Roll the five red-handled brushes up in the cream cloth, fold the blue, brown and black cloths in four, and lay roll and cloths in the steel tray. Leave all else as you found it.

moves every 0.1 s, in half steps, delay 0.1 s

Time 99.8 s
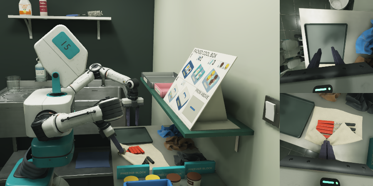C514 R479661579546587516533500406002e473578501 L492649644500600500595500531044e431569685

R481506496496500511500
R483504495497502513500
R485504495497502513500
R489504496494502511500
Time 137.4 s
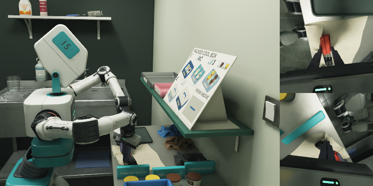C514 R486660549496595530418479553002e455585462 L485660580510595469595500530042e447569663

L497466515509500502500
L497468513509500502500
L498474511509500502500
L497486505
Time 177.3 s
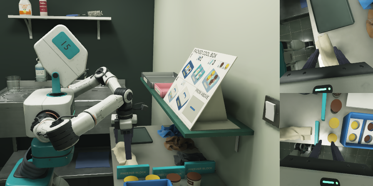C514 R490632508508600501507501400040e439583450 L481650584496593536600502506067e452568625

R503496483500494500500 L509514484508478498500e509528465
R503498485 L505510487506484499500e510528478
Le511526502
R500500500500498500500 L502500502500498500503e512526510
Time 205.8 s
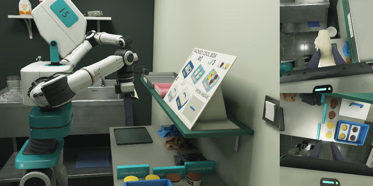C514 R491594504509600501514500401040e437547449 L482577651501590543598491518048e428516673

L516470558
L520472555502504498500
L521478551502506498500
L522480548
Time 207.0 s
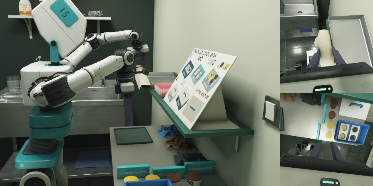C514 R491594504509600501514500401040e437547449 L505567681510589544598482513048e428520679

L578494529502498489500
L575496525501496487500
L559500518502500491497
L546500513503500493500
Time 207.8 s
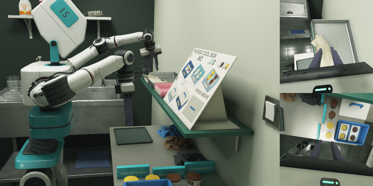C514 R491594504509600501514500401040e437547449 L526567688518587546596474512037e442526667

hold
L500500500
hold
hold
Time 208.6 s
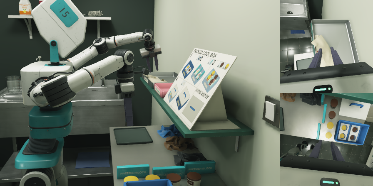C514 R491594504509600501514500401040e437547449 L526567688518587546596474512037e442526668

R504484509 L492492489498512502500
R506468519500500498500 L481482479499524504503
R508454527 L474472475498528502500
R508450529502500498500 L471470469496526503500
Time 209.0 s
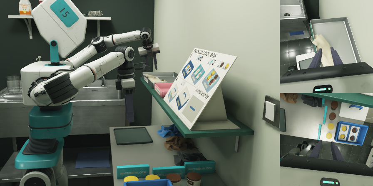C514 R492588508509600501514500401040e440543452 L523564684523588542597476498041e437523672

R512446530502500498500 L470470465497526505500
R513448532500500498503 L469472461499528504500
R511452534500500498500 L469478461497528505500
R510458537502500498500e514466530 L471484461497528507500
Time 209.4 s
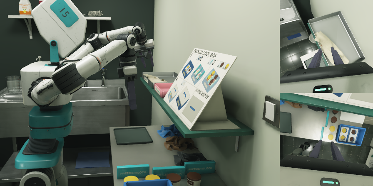C514 R494578514511599501514500401040e444538457 L517558677528589537596478481040e431521676

R512464536501500496500 L473490459497530507500
R512470536500500498503 L474494454500532508500
R513474540500500498500 L476496452500532510500
R513476544 L477498448501532512500
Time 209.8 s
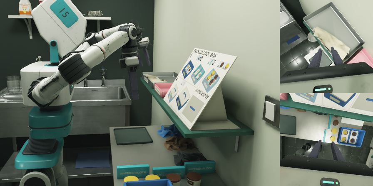C514 R496570522512599501514500401043e447532463 L511556668531591529590483459040e427519679

R512476547 L476498444500534510500
R512474547502500498500 L473498440498534511500
R512476549 L473498440498534511500
R512478549 L477498437500534510500e502488489
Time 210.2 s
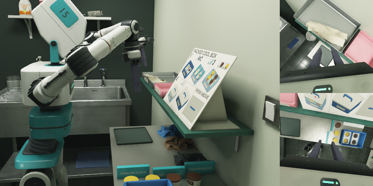C514 R499564534514599502514500401043e453526474 L505555654530593520576490435040e426519679

R512480549500500498500 L479498437500534510500
R512480547 L479498437500532510500
R512482547502500498500 L477498439500532510500
R511482545502500498500 L480498443500534510500
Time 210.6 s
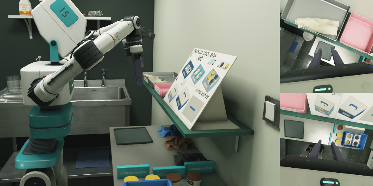C514 R501560543514599502514500401043e456522481 L501555642527595514560495420040e427517676

R511484541e504482538 L481500447498534511500
R510486539500500498500 L483500450498534511500
R507486535 L485500456500534510500
R507488531501500496500 L486498460500534510500
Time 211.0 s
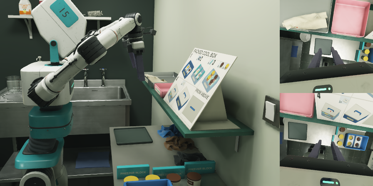C514 R504557552515599502514499401043e457519490 L497555630523597507538498407040e430517673

R507492523 L489500468500534510500
R506492519 L493500475500530508500
L495500487499518504500
hold
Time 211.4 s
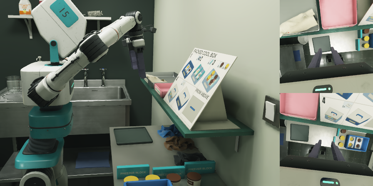C514 R505555557517599502514500401043e458517495 L495555624518598503515500401040e433517670

hold
R500500500
hold
B500500503
B500500509
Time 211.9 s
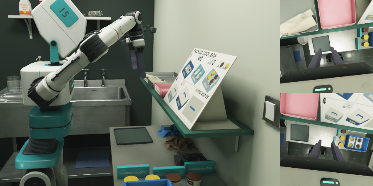C514 R505555557517599502514500401043e458517496 L495555624518598502514500401040e433518670

B500500517
B500500524
L500500502 B500500530
B500500536
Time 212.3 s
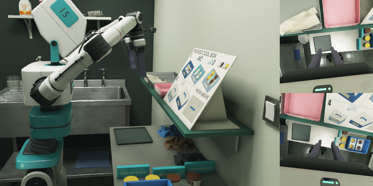C514 R505555563517599503519500402043e462517499 L492555629517598503519500402040e428518672

R498500502 B500500542
L498500502 B500500548
B500500554
B500500559
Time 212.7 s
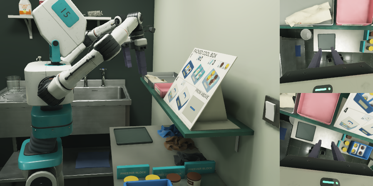C514 R506555579516599505531500405043e470517510 L484555643517598505531500405040e415518678

B500500563
B500500567
R500498502 B500500571
B500500575
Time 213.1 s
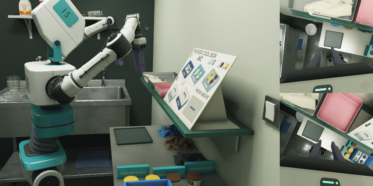C514 R502555603515599508548500412043e480517529 L469555661516598508549500413040e395518683

B500500578
L498500500 B500500581
B500500582
B500500583
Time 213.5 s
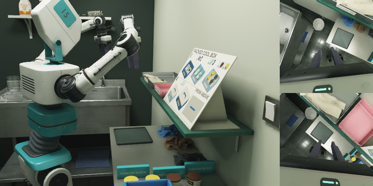C514 R492554631513599511567500426043e488517554 L446555680513598512568499427040e368518683

B500500584
B500500585
B500500584
B500500583
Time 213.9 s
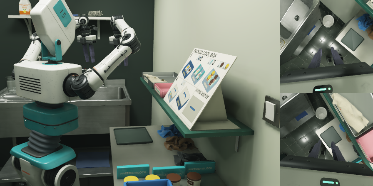C514 R473554657509599514584500446043e489517582 L416555693510598515584499446040e341518677

B500500581
B500500579
B500500577
B500500574
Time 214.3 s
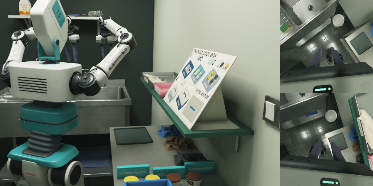C514 R447554680505599516596500471043e481517615 L382555699506598517596499471040e311518660

B500500570
B500500565
B500500561
B500500557
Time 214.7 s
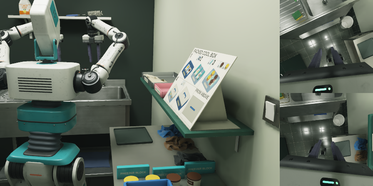C514 R426554690502599517599500489043e473517630 L358555697502598518599499490040e298518648

B500500552
R502500500 L502500500 B500500545
B500500539
L502500502 B500500533
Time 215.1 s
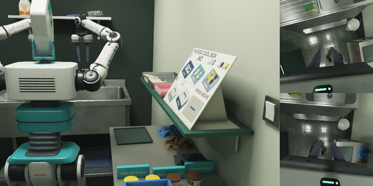C514 R406554696500599517600500505043e463517644 L339555692500598518600499506040e287518634

B500500527
B500500521
R502500500 B500500514
L502500500 B500500507
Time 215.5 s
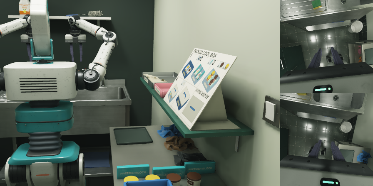C514 R395554698498599517599500514043e456517652 L328555688498598518599499515040e282518625

B504500502
R502500500 B514500500
B528500499
B542500499
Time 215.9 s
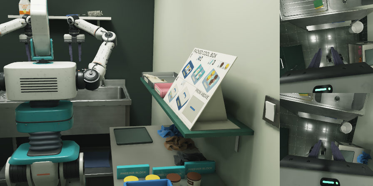C514 R394554699498598517599500515043e456517654 L328554689498598518599500516040e282518627

L500504508498500500500 B552500499
B558500500
B561500500
B560500500
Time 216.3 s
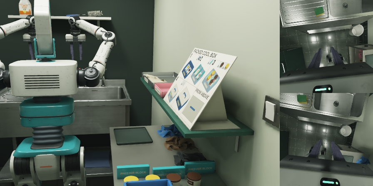C514 R391554721498599517599500515043e453517675 L325555711497598517599500515040e279518649

B555500499
B547500499
B537500500
B524500500
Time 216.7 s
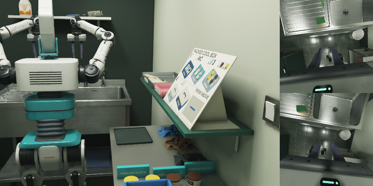C514 R388555746498599517599500514043e450517699 L321555736498599517599500515040e276518673

B510500500
B502500497
B500500491
B502500484
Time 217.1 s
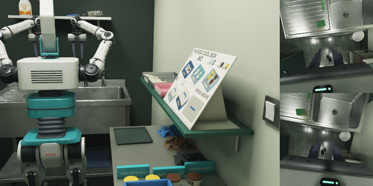C514 R387555752498599517599500514043e449517705 L320555742498599517599500515040e275518680

B505500478
B507500471
B509500464
R502500500 L502500500 B510499458
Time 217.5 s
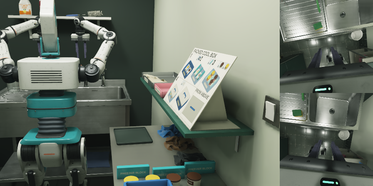C514 R395555752499599517600500508043e453517702 L328555746499598517600500508040e278518688

L502500502e503494495 B510499453
B511499448
L502498500500502500500 B512500442
B514500437
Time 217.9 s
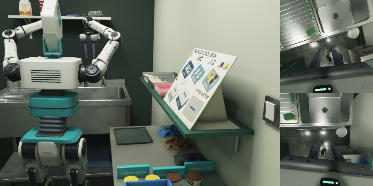C514 R413555752501599517600500494043e463517694 L345555756501598517600500494040e288517704

R502500500 B515499433
B515499429
B516499426
B516499423
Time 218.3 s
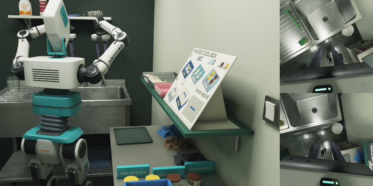C514 R437555747505599516596500474043e475517680 L372555765505599516596500474040e305517726

B517498420
L502500500 B518498418
B518499417
B518499416
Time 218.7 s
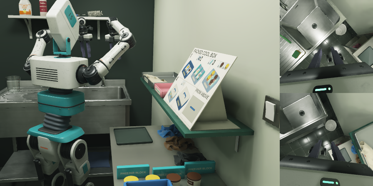C514 R467554734509599515586500449043e486517656 L409555768509599515586500448040e338517751

B518499415
B518499416
B517498417
B517498418
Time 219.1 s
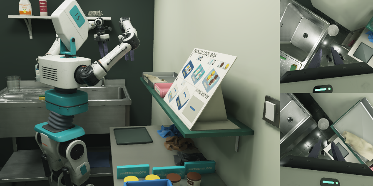C514 R488554716512599512572500431043e489517639 L440555763512599512572500431040e362517761

R500500498 B517499420
B517499423
B516499426
B515499429
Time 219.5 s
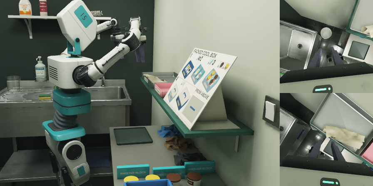C514 R508555690515599509551500414043e488517613 L474555748515599509550500414040e403517766

B514499433
L498500500 B514499437
B513499442
R500500502 B511500447
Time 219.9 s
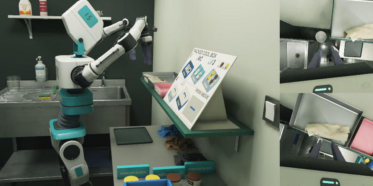C514 R518555667516599506532500405043e483517597 L496555731516599506532500405040e429517764

B510500453
B509500459
B507500465
L500500502 B506500471
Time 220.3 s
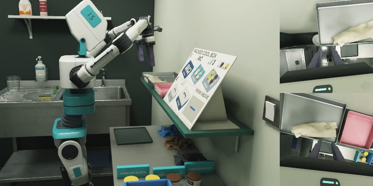C514 R521554653517599503520500402043e479517589 L507555719517599504520500402040e442517761

B505500478
R498500502 B504500485
R501500504 L498500502 B502500491
hold
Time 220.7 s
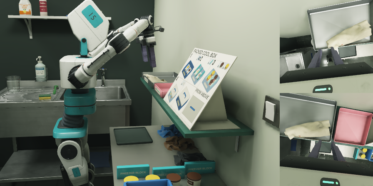C514 R523555644517599502513500401043e476517583 L514555711517599502513500401040e452517757

hold
hold
hold
R522516506500500500497 L500514490499500504503
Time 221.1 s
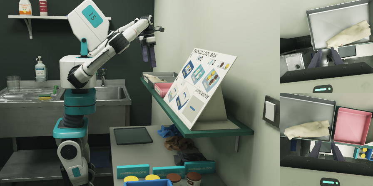C514 R523554644517599502513500401043e476517583 L514555711517598502513500401040e452517758

R542532514500500500496 L495526478499500506500
R559546520 L496538470500500508500
R568552524 L497544466500500508500
R568552524 L495544466500500508500
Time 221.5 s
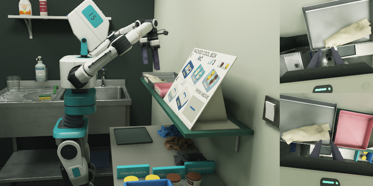C514 R532562648516599502513500401039e481522590 L513561706512599502513500401043e456519755

R564548521502500498497 L495540468498500509500
R550538516 L495530475498500509500
R535526511 L496520482499500506503
R516512507 L498510492
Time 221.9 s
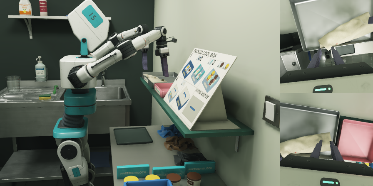C514 R545572652516599502513500401036e485527597 L512569700506600501513500401043e459522752

R504502501500500498500
hold
hold
hold
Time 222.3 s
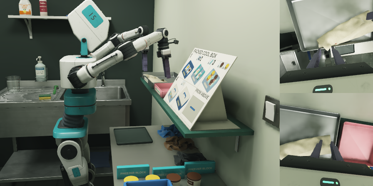C514 R546572652517598502513500401036e486528598 L512569699506600501513500401046e459522752

hold
hold
R496508527508498511503 L497520496499500504500
R490516549514498519500 L493540495498500509500
R492528540512498516500 L496540499
